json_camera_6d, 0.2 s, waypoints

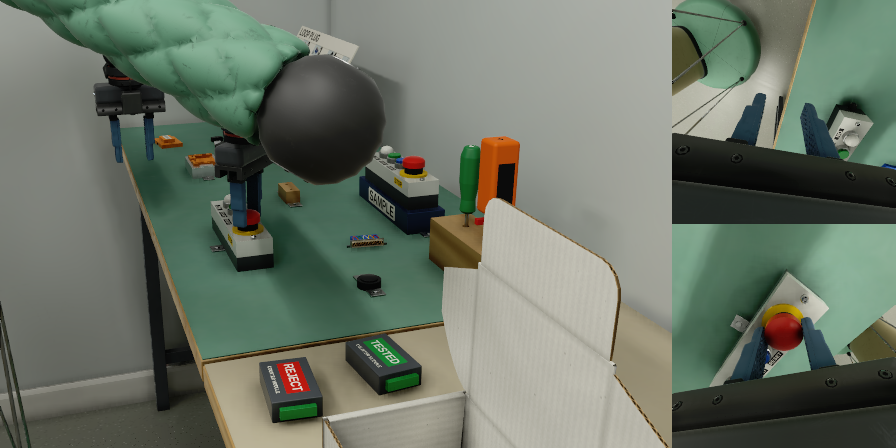R -140 -15 1284, -1 94 34, -37 31 -88, 38. L -346 -121 1398, 0 94 34, 95 -11 30, 40. Base. Camera 498, 0 -94 -34
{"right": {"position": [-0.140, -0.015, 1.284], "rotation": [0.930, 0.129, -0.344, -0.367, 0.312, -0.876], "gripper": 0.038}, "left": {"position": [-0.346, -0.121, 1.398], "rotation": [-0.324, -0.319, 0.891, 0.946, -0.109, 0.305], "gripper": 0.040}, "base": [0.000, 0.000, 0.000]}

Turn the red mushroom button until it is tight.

{"right": {"position": [-0.140, -0.015, 1.284], "rotation": [0.921, 0.137, -0.364, -0.389, 0.309, -0.868], "gripper": 0.028}, "left": {"position": [-0.346, -0.121, 1.399], "rotation": [-0.324, -0.317, 0.891, 0.946, -0.109, 0.305], "gripper": 0.040}, "base": [0.000, 0.000, 0.000]}
